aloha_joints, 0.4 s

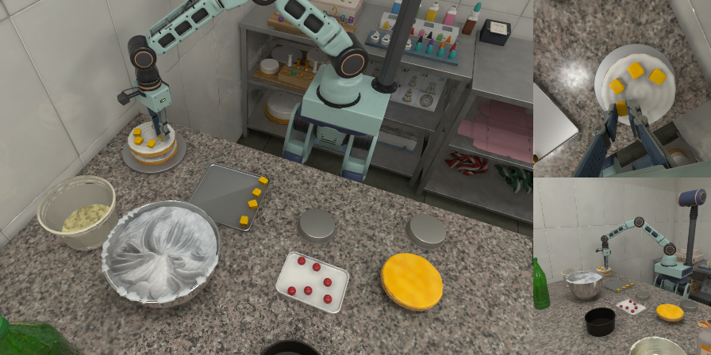R joints 56 44 7 76 -6 61 -30, 397 -468 967, 0 0 -100, -32 -95 0, 19. Torso joints 382. Base. Camera 1096 137 1784, -61 -22 -76, -37 93 3
[0.982, 0.775, 0.125, 1.320, -0.099, 1.057, -0.516, 0.14, 0.382, 0.000, 0.000, 0.000]

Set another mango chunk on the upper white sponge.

[0.980, 0.773, 0.124, 1.329, -0.101, 1.046, -0.513, 0.13, 0.382, 0.000, 0.000, 0.000]
